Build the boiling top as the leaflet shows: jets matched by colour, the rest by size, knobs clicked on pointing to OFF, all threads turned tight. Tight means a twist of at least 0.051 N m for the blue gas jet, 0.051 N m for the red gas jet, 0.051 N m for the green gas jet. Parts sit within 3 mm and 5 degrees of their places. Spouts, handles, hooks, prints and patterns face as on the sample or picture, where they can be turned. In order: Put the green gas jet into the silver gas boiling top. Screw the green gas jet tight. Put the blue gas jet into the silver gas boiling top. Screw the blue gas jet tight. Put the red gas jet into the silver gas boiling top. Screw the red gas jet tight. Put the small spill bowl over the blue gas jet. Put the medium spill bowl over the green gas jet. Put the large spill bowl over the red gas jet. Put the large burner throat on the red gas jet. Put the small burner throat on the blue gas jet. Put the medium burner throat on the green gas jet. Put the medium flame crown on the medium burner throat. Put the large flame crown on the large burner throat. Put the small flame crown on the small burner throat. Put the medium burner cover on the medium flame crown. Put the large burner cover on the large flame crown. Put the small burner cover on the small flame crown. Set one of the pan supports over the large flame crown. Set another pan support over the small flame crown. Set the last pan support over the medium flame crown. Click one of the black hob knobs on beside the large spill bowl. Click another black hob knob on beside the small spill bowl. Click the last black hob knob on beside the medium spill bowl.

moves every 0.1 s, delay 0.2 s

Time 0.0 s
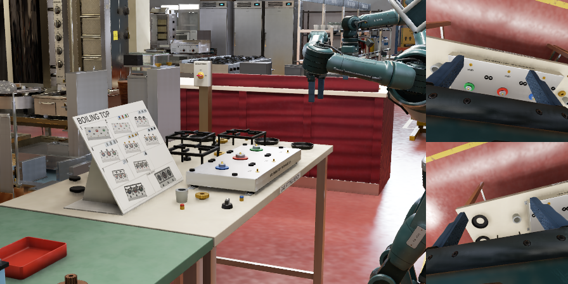C510 R638545877499600500458499409110e711483895 L594560810500600500457500410110e581519737

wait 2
R501499502500501500500
R501498504500502501500
R502497507500503502500
R504496510500504502500e511501500
R505495513500505503500e514501499
R506493514500506504500e516503500
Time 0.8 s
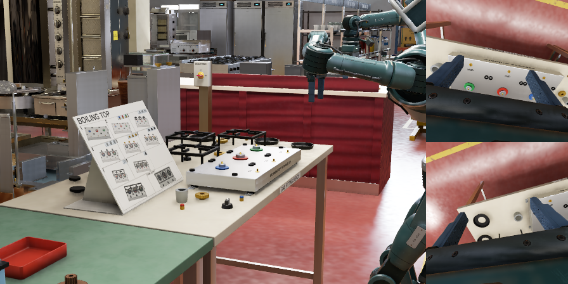C510 R639544880497600500454498411110e714484895 L594560810500600500457500410110e581519737

R507493516500507504500e518505501
R509493518499508504500e520506501
R510493520499509505500e522508501
R511493521499510506500e523511501
R512494521498510506500e524513501
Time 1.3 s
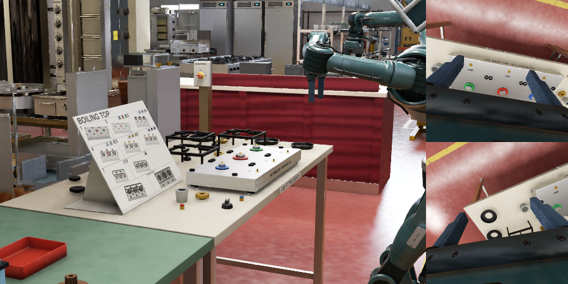C510 R643540889489599499443493418110e724487896 L594560810500600500457500410110e581519737

R513495521497510506500e524515502
R513497521496510507500e524518502
R512499520496510507500e523521503
R512500519495509507500e521523503
R510502517494509507500e519525504
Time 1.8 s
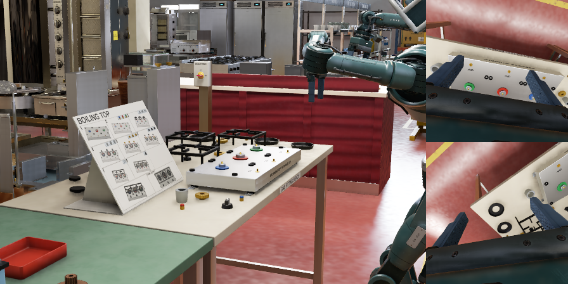C510 R650538900476597496431481431110e737496897 L594560810500600500457500410110e581519737

R508504515494508507500
R506507513493507507500
R503508510493505507500e509530507
R499509507493504506500e505531508
R494509504493503506500e499530509
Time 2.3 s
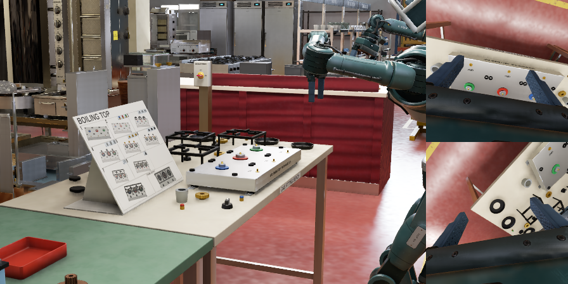C510 R654540907462592489426463444110e745511900 L594560810500600500457500410110e581519737

R490510502493502505500e495530510
R487509499493500505500e492527510
R484508495494499505500e487526511
R480505493495498504500e484524512
R477503490496497503500e479520511
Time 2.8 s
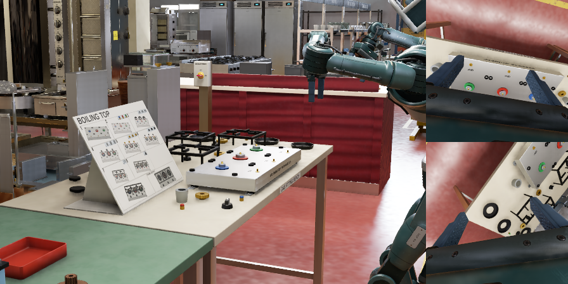C510 R648545908453586478429449451110e742526905 L594560810500600500457500410110e581519737

R476502488497496503500e476515511
R475500486499494502500e475510510 Le501500500
R475498485501494501500e473506510
R474495483502493500500e470500509 Le500500500
R476496483503492499500e471496507 Le500501500
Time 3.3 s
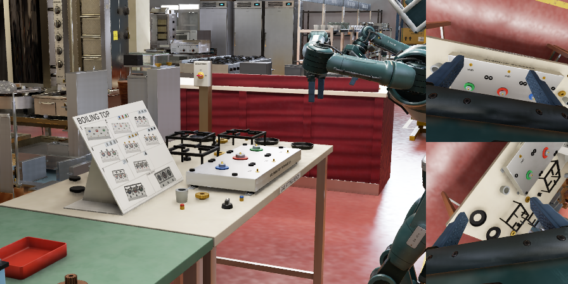C510 R636545901452583471436444448110e729533910 L594560810500600500457500410110e581519737

R480493484505491499500e473492505 Le500502500
R483493484507490498500e472490504
R486493486509490497500e474485502
R488494487510491496500e477483501
R491493489510491496500e478479499
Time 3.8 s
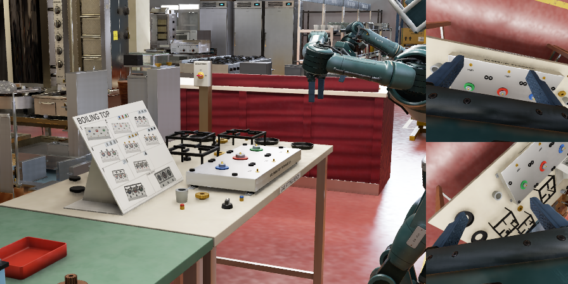C510 R625542893460587472444453432110e714529913 L594560810500600500457500410110e581519737

R493492491511491495500e480478498
R495492494511492495500e483479497
R496492496511493495500e485479496
R497491498511494495500e488478495
R499490499511495496500e490478494
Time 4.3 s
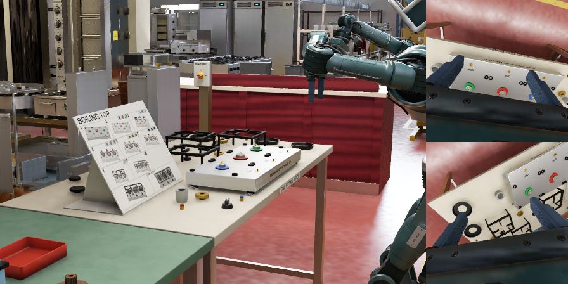C510 R622538889471595485452472417110e704518912 L594560810500600500457500410110e581519737

R500490500510497496500e493480494
R501491501509497496500e494482494
R501492502508498497500e495484494
R501493502507498497500e497486495
R501493502506499498500e497488495
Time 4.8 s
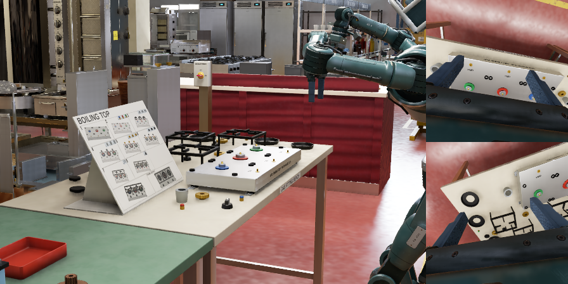C510 R622534889479598501456491411110e700507909 L594560810500600500457500410110e581519737

R501494502505499498500e498490496
R501496502e499493497
R501497501502500499500
hold
hold
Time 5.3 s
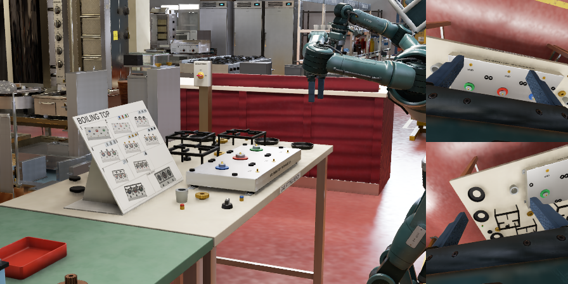C510 R622531890482598508457499410110e699503907 L594560810500600500457500410110e581519737

hold
B502500500
B510500500
B520501501
B532502501
B542502502
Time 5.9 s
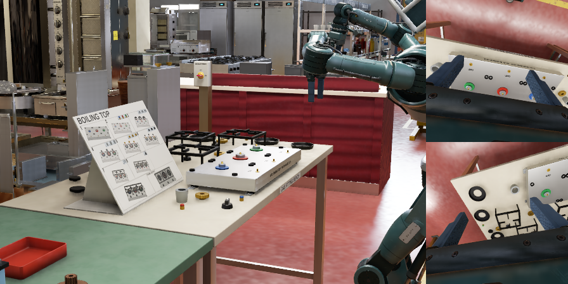C510 R621530890482598508457500410110e696503908 L593560811500600500457500410110e578519738

B551503502
B557503502
B563503502
R499500500 B567503502
B569504502
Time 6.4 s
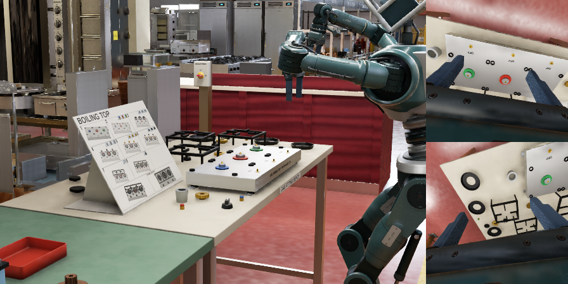C510 R597531899482598508458500409110e670503919 L569560819500600500458500409110e553519748

B569504502
B567504503
B564503503
B559503502
B552503502
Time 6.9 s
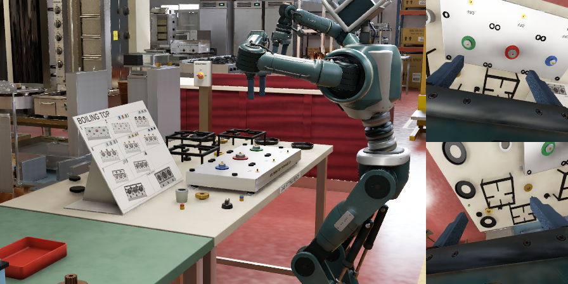C510 R562531912482598508459500409110e635503932 L535560832500600500458500409110e520519760

B544502501
B535502501
B525501501
B513501501
hold
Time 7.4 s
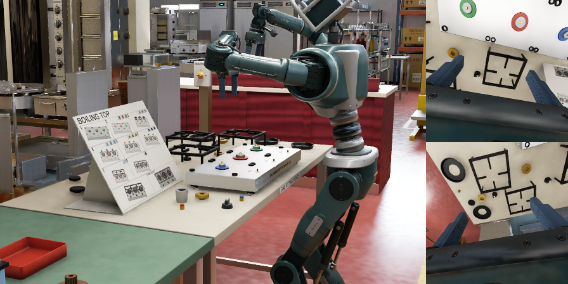C510 R538531921482598508459500409110e614503940 L512560840500600500459500409110e500519767

hold
hold
hold
hold
hold
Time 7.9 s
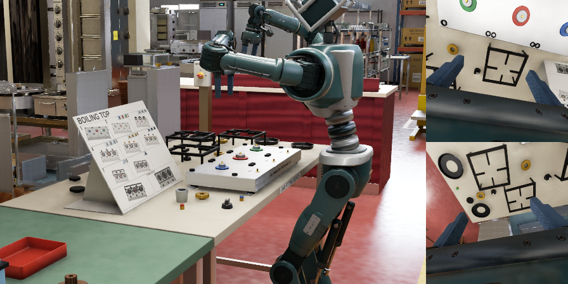C510 R537531921482598508459500409110e613503940 L511560841500600500459500409110e499519767

hold
R500501500 L500501500
R500506500e500506500 L500506500e500506500
R500514500e500514500 L500514500e500514500
R500521500e500521500 L500521500e500521500
R500526500e500524501 L500526500e500524500
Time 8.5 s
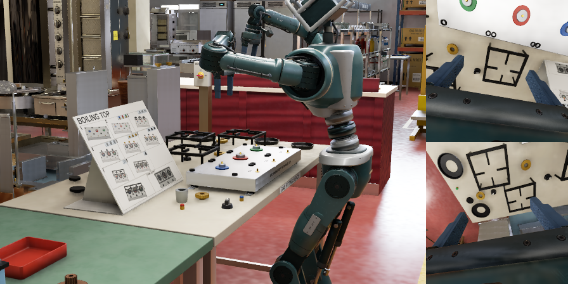C510 R537533921482598508459500409110e613505940 L511562841500600500459500409110e499522767

R500526500e501524501 L500526500e500524500
R500524500e500523500 L500524500e500523500
R500523500e500522500 L500523500e500523500
R500521500e500521500 L500521500e500521500
R500521500e500521500 L500521500e500521500
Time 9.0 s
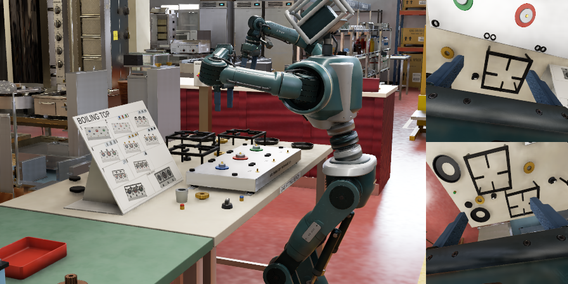C510 R537547921482598508459500409110e613518940 L511576841500600500459500409110e499534767

R500520500e500521500 L500520500e500521500
R500521500e500521500 L500521500e500521500
R500519500e500520500 L500519500e500520500
R500515500e499518499 L500515500e501518500
R500508500e499512498 L500508500e500510501
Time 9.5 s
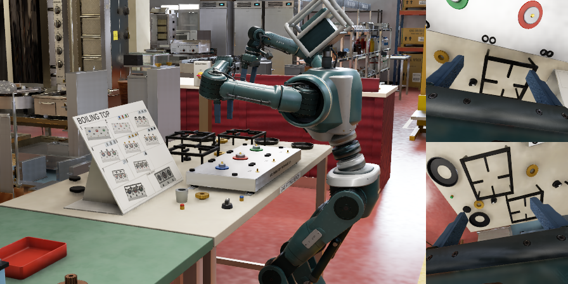C510 R537557921482598508459500409110e614529940 L511586841500600500459500409110e499545767

Le500505500
L500500500
hold
hold
R501501514499504500460 L496496489500490500460
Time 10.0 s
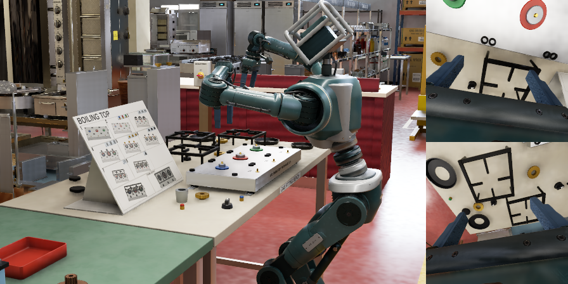C510 R537560921482598508459500409110e613531940 L511589841500600500459500409110e499548767

R502501528498508500460 L493491478500478500460
R503501542497513499460 L489491469500467500460
R503500550497517499460 L488494464500461500464
R503500555496521499460 L487497463500458500500e506496462
R503501556496523499460 L489498466500457500500e508495465
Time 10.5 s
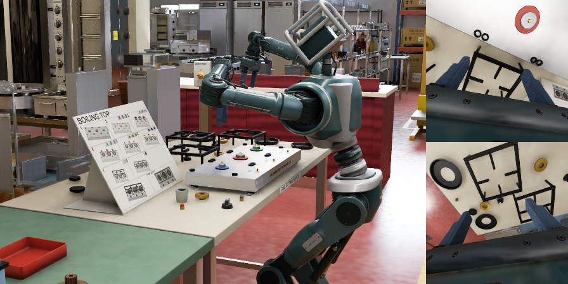C510 R538560934484598507447497415086e615534941 L507586831500600500493500400082e500547755

R504503556496524499460 L490499469500457500500
R504506555496525498500e491499498 L490499469499457500500
R503514552496526498500e488500499 L490499470499458499500
R502522549497527498500e487504499 L490500471500458500500
R502534543498528498500 L490501472500457500500
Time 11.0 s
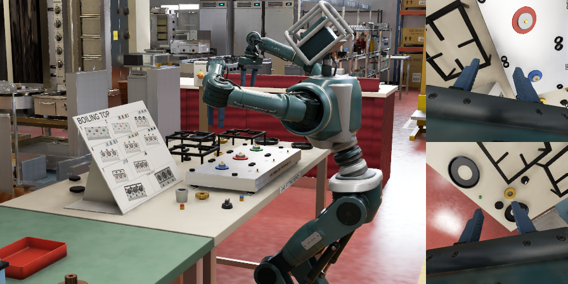C510 R540562963489599504416493446041e612535941 L501585814500600500565500424060e504546739

R502542536498528498500 L490500471500457500500
R502548528498527498500 L490500471500458500500
R502551522498527498500 L490500471499458500500
R502553516498526498500 L490500470499457500500
R501554512498524498500 L490500470500457500500e515502477
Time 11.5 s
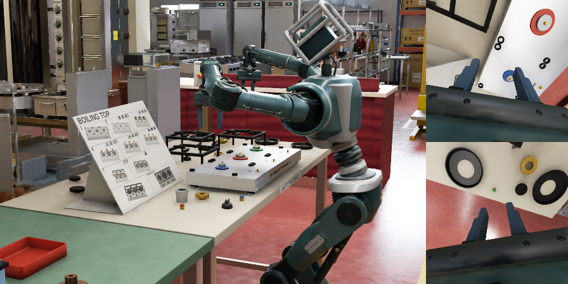C510 R541582983495600502400495493032e606543943 L496585799500600501600500491060e510548725

R501555508499522498500 L490500469500457500500e516502477
R501553506499520498500 L489500467500458500500e516504479
R501545503500515499500 L488500464499458500500e517507478
R500533501500510499500 L487500463499459500500e517507480
R500523500500507500500 L489500466499466500500
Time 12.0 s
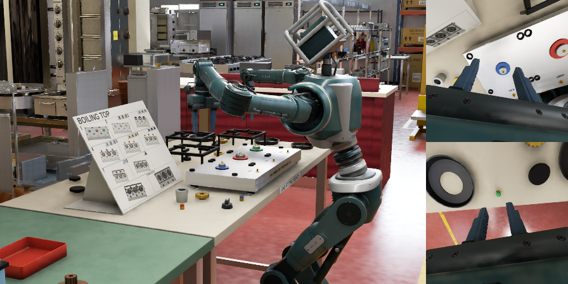C510 R541610988499600500406499534032e602553944 L490585782500600500577499564060e519550713

R500517500500505500500 L491500473500476500500
R500509500 L495500485500487501500
R500503500
R500500500500500500500
hold
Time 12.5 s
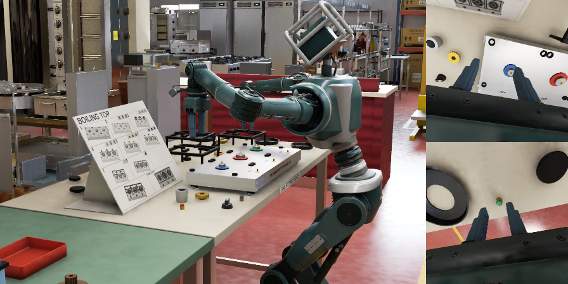C510 R541620988500600500410500543032e602557944 L486585769500600500540500591060e524553707

R500500500 L500500500
hold
R499503500500507500500
R497509501500519501500
R497514502500522501500
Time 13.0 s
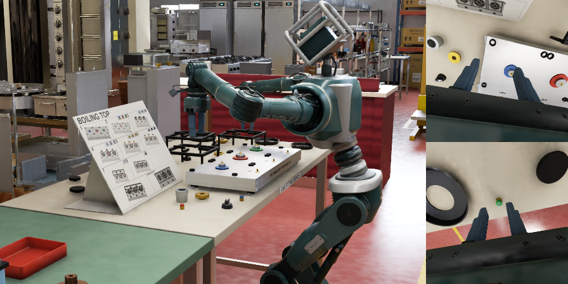C510 R541620988500600500411500546032e602557944 L486585769500600500541500591060e524552708

R498517501500513500500
R499516500
R500512500
R500507500500500501477
hold
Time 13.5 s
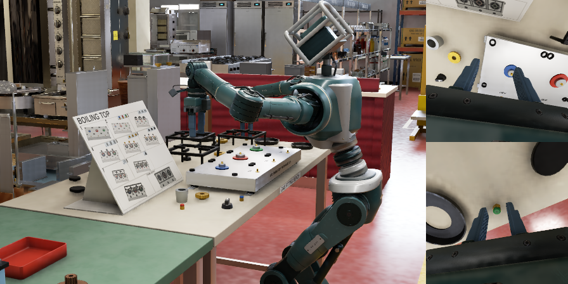C510 R540628989500600500422500563032e599560943 L486585769500600500541500591060e524552708

hold
hold
hold
hold
hold
hold
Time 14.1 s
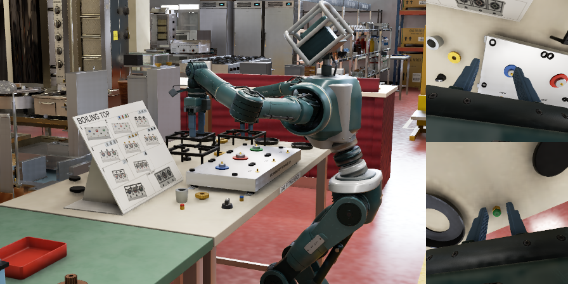C510 R540628988499600500422499563024e600561944 L486585769500600500541500591060e524552708

hold
hold
R500500500500500500497
R500500500500500500497
R500500500500500500505
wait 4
R500486499500495500500
R500471495500490500500e507483501
R500459485500482500500
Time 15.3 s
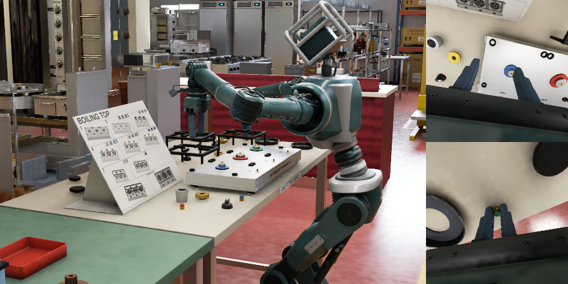C510 R540627988499600500421499561013e600560944 L485585769500600500541500591060e524552708

R501457472500475499500
R501462461500470499500
R501470453500467500500
R501478447499464500500
R501483445499462499500
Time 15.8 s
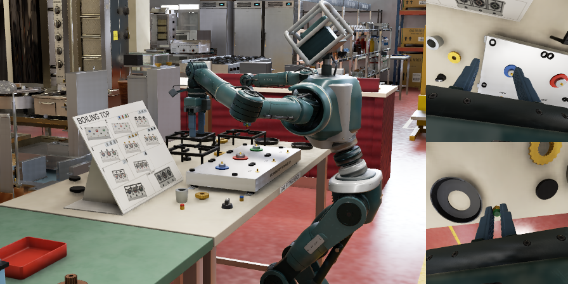C510 R541606970499600501401498513013e611550945 L486585769500600500541500591060e524552708

R501488443499461499500
R501491442499459500500e507495500
R501494442499458500500e503494499
R501496442499456499500
R501498441499456499500
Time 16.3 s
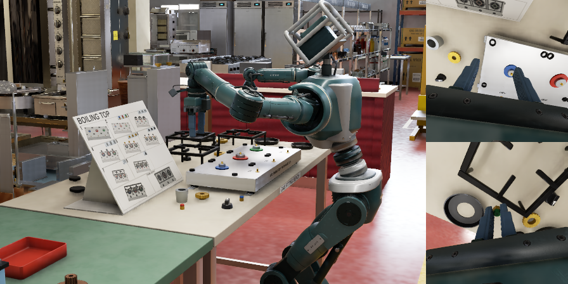C510 R541600943499600501414499450013e617547945 L486585769500600500541500591060e524552708

R500499441499456500500
R501500442499456500500
R501500442500457500500e480490495
R501501442500458499500
R501501442500459499500
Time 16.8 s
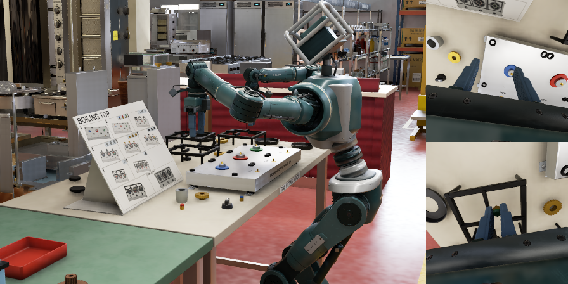C510 R542600909499600501484501401013e611545944 L486585769500600500541500591060e524552708

R501502442499460500500
R501502442499461500500
R501503442499464500500e461491482
R501504443500466500500e460489479
R501505444500469500500
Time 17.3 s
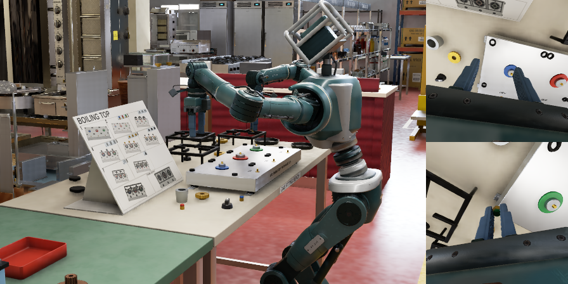C510 R543601882499600500547501411013e593541938 L486585769500600500541500591060e524552708

R501507448499473500500
R501510459499479500500
R500512472500486500500
R500508485500493500500
R500503495
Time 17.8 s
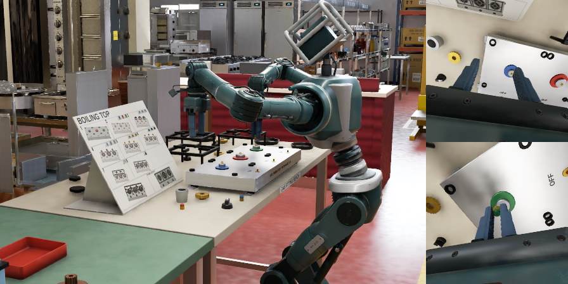C510 R543605858499600500580501440013e574540926 L486585769500600500541500591060e524552708

hold
hold
R500500500500500500500
R500502501500496499500
R501504501499492499500
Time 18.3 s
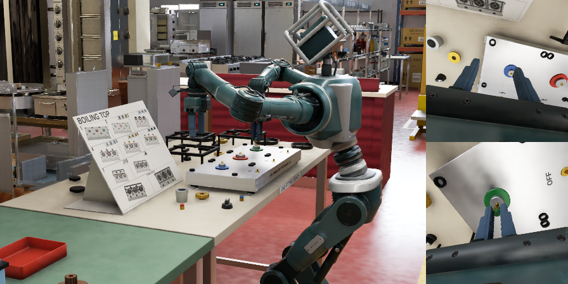C510 R543606857499600500581501442013e573540925 L486585769500600500541500591060e524552707

R500505501499494499500
R500505500
R500505500
R500505500
R500504500
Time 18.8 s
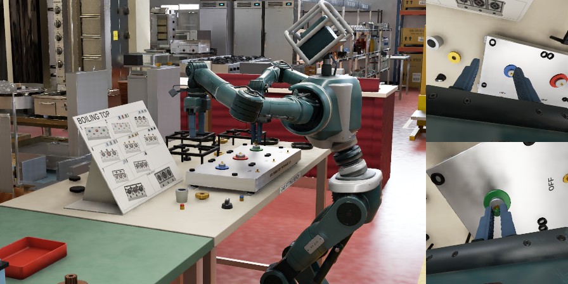C510 R543608857500600499585499448013e573542926 L486585769500600500541500591060e524552707

R500504500
hold
hold
R500502500500508500500e500496498
R500502500501518500500
R500502500501532500500
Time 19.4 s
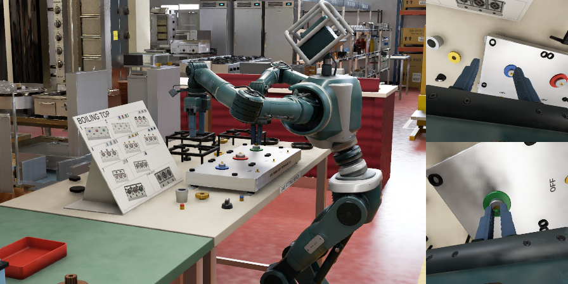C510 R544609857500600499583499445013e572542926 L486585769500600500541500591060e524552707

R500502500500545500500
R500502500500552500500e501492498
R500502501500554500500
R499502501501554500500
R499502501501554500500e501491497
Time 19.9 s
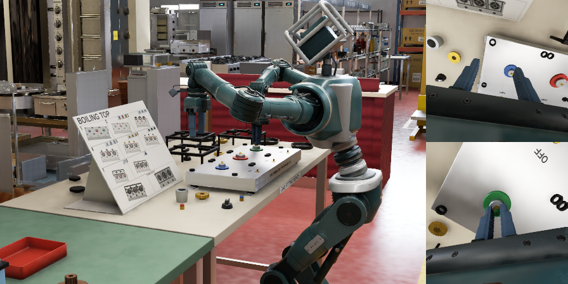C510 R544609857500600499530499405013e573539925 L486585769500600500541500591060e524552707

R499502501501554500500
R499502501501554500500
R499502501501554500500e502488497
R500502502501554501500
R500502502501554500500
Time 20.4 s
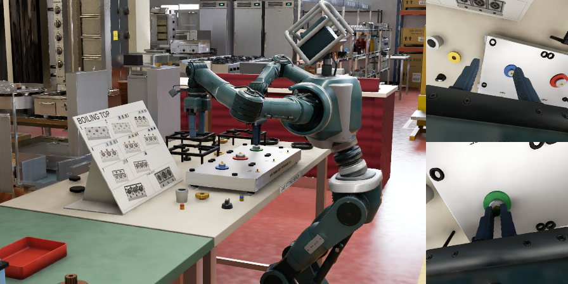C510 R544609857501600499439500421013e573534923 L486585769500600500541500591060e524552707

R500502502501553500500e502489495
R500502502501554500500
R500502502501554500500
R500501502501554500500e502487493
R500501502501554500500
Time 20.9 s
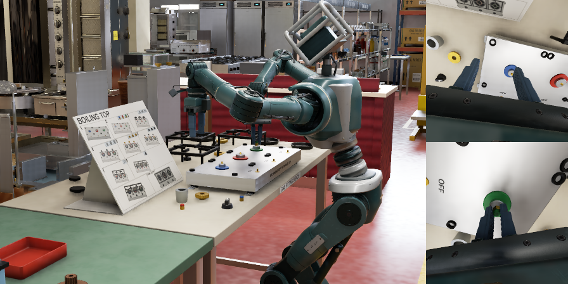C510 R543609857500600499400500504013e575529921 L486585769500600500541500591060e524552708

R500501502501554500500
R501501502501554500500e502485491
R501501502501554499500
R501501502501553499500
R501501502501554499500e503484487
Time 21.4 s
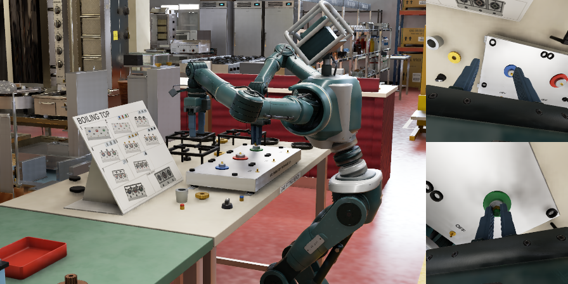C510 R543609857500600499446501584013e576522917 L485585769500600500541500591060e524552707

R501501502501554500500
R501501502501554500500
R501501502501554499500
R501501501501554499500e503482481
R501501501501553499500
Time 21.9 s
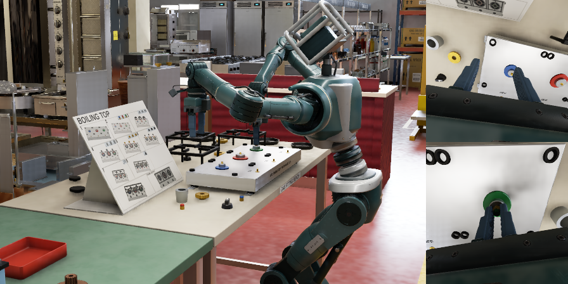C510 R543609857500600499538501592013e578514911 L486585769500600500541500591060e524552707

R501501501501553499500
R501501501501553499500
R501501501501553500500
R501500501501550500500
R500500501501532499500
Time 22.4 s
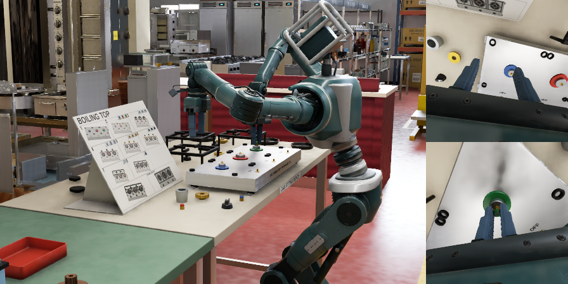C510 R543610857500600499598500521013e580505900 L486585769500600500541500591060e524552708

R500500501501512499500
hold
hold
R500500501500500500510
hold
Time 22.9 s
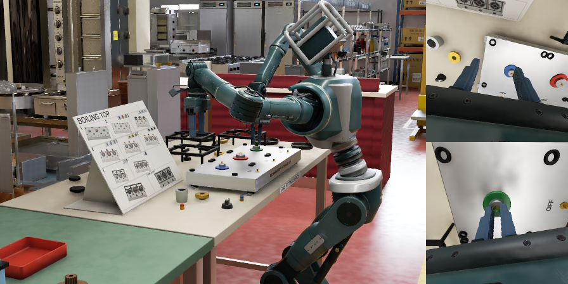C510 R543610857501600499599499483013e580502896 L486585769500600500541500591060e524552708

hold
R500500500
R500500500500488500500
R500500500500466500500
R500500500500451500500
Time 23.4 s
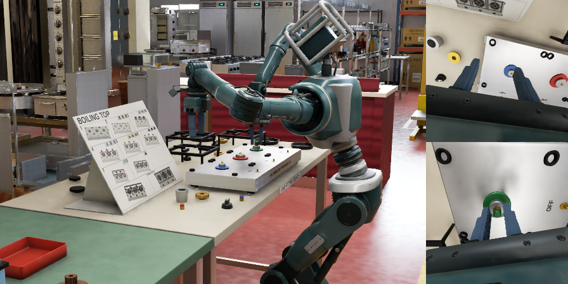C510 R544610857501600499599499489023e580503897 L486585769500600500541500591060e524552708

R500500500500446500500
R500501499500445500500
R500501499499444500500
R500500500499444500500
R500500500500445500500
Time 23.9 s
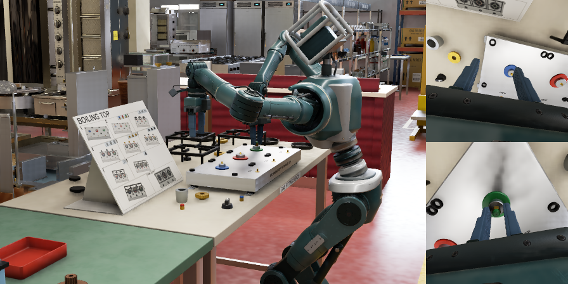C510 R544610857500600500567500574023e578512908 L486585769500600500541500591060e524552707

R500500500500445500500e496515512
R500500500500445500500
R500500500499445500500
R500501500499445499500
R500500500500445499500e497513508
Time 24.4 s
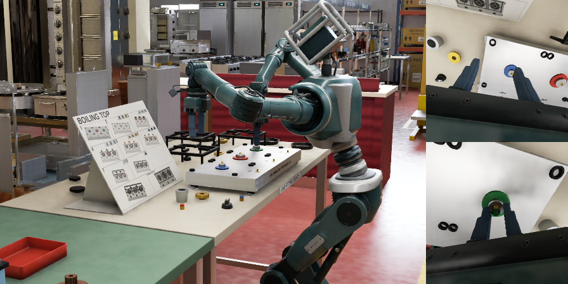C510 R544610857500600500474500596023e576520916 L486585769500600500541500591060e524552707

R500500500500445500500
R500500499499445500500
R500500500499445500500e498513507
R500500500500445500500
R500500500500445500500
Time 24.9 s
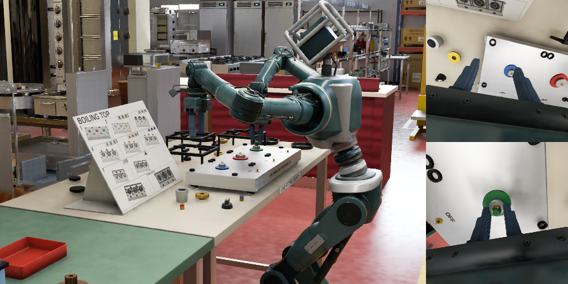C510 R544610857501600499405501530023e575528920 L486585769500600500541500591060e524552707

R500501500500445500500e498511505
R499500500499445500500
R500500500499444499500
R500500500500444500500e498509503
R500500500500445500500
